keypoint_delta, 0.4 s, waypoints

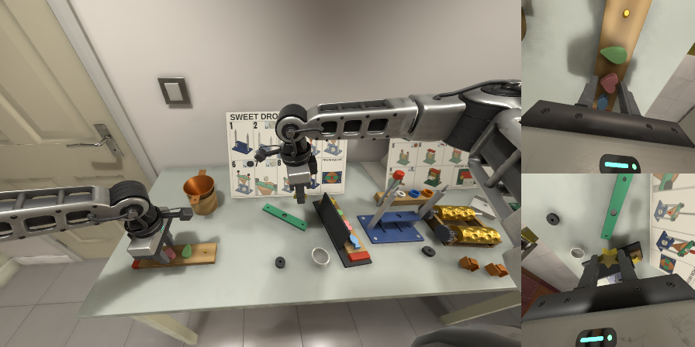R 108 352 329, 22 98 0, 4 -1 100, 33. L -253 465 223, 0 100 0, 7 0 -100, 36. Base. Camera 504, 0 65 76, 100 0 0

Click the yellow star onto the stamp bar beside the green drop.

R363508447502500508497500499 L445364495501500500501500500
